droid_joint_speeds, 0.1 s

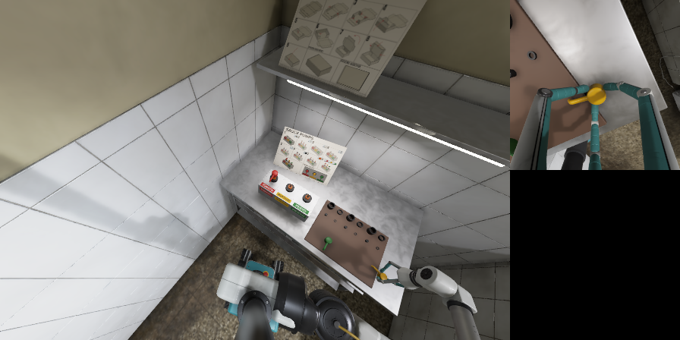R joints 99 109 -120 90 -88 67 -27, 263 -631 20, 4 7 -100, -99 -13 -5, 36, tips 0 -21 200, 23 13 200, -23 13 200. Torso joints 434. Base. Camera 44 8 1095, 51 17 -84, 31 -95 -1

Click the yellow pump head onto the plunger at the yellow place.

[0.00, 0.00, 0.00, 0.00, 0.00, 0.00, 0.00, 0.89, 0.000, 0.000, 0.000, -0.030, -0.018, -0.009, 0.024, -0.017, -0.014, 0.000, 0.000, 0.000, 0.00]
